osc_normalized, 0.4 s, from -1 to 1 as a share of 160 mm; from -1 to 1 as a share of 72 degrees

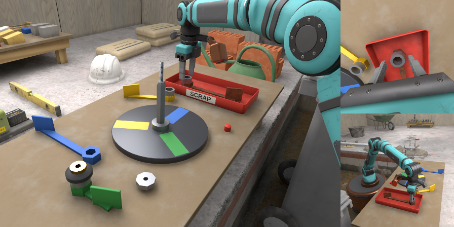R 886 -457 259, 0 0 -100, 10 -99 0, 60. Base. Camera 346 300 618, 55 -67 -50, -76 -65 3

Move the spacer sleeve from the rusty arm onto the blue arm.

[-0.002, -0.003, -0.075, 0.000, 0.000, 0.000, -0.09, 0.000, 0.000, 0.000]
